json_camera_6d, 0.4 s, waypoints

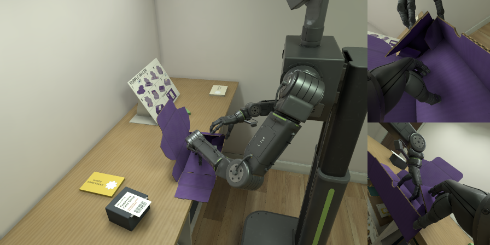R 174 59 1294, -46 83 33, -86 -31 -41, 76, tips 15 -5 105, 18 84 106, 3 83 105, -11 80 102, -23 80 90. L 80 170 1262, 7 85 53, -8 53 -84, 60, tips 12 -3 104, 18 -75 105, 4 -75 104, -10 -76 102, -23 -77 91. Base. Camera 1629, -7 -85 -53
{"right": {"position": [0.174, 0.059, 1.294], "rotation": [0.240, 0.472, -0.848, -0.856, -0.309, -0.414], "gripper": 0.076, "thumb": [0.015, -0.005, 0.105], "index": [0.018, 0.084, 0.106], "middle": [0.003, 0.083, 0.105], "ring": [-0.011, 0.080, 0.102], "little": [-0.023, 0.080, 0.090]}, "left": {"position": [0.080, 0.170, 1.262], "rotation": [0.995, -0.016, -0.099, -0.076, 0.532, -0.843], "gripper": 0.060, "thumb": [0.012, -0.003, 0.104], "index": [0.018, -0.075, 0.105], "middle": [0.004, -0.075, 0.104], "ring": [-0.010, -0.076, 0.102], "little": [-0.023, -0.077, 0.091]}, "base": [0.000, 0.000, 0.000]}

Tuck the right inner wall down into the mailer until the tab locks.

{"right": {"position": [0.167, 0.061, 1.298], "rotation": [0.235, 0.476, -0.848, -0.858, -0.308, -0.411], "gripper": 0.061, "thumb": [0.012, -0.001, 0.106], "index": [0.018, 0.085, 0.106], "middle": [0.003, 0.084, 0.105], "ring": [-0.011, 0.079, 0.102], "little": [-0.023, 0.080, 0.090]}, "left": {"position": [0.080, 0.177, 1.266], "rotation": [0.994, -0.015, -0.110, -0.085, 0.527, -0.845], "gripper": 0.058, "thumb": [0.012, -0.006, 0.104], "index": [0.018, -0.075, 0.105], "middle": [0.004, -0.075, 0.106], "ring": [-0.010, -0.076, 0.102], "little": [-0.023, -0.078, 0.091]}, "base": [0.000, 0.000, 0.000]}
